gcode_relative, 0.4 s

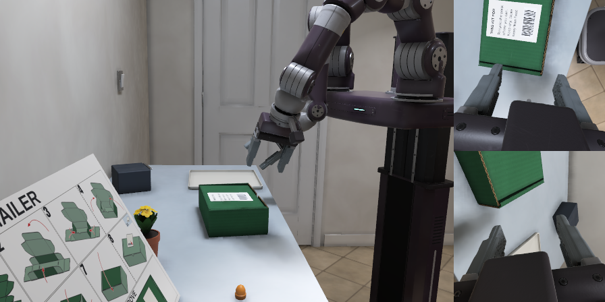R 416 -60 153, 78 -16 -61, 60 -12 79, 70. L 497 170 186, 12 -41 -90, -95 21 -22, 70. Base. Camera 943 1077 413, -35 -92 -19, -94 35 1

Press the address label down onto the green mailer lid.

M2
